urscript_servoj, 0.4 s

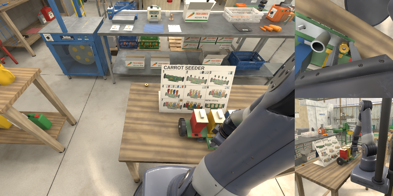R joints 38 20 125 5 32 -86, 284 -164 87, 7 0 -100, -69 72 -5, 32. Torso joints 534. Base. Camera 18 156 716, 65 2 -76, 4 -100 0
servoj([0.6695, 0.3468, 2.1815, 0.0853, 0.5585, -1.5046])
rq_move(181)
set_torso([0.534])
set_base([0.000, 0.000, 0.0000])

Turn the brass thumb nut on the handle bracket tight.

servoj([0.6722, 0.3483, 2.1818, 0.0853, 0.5547, -2.3717])
set_base([0.000, 0.000, 0.0001])
